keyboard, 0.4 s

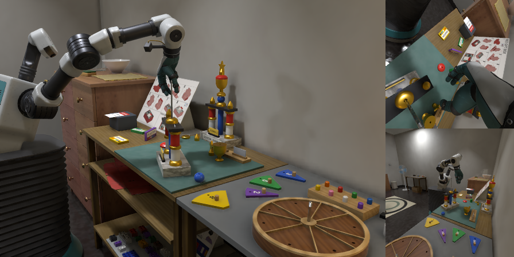R -78 207 1285, 32 94 -8, -56 26 79, 42, tips 14 18 124, 23 75 125, 6 75 125, -10 40 66, -22 39 60. Base. Camera 1210, 0 27 96, 100 0 0

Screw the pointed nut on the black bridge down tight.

> a4 f12 s4 k1 q16
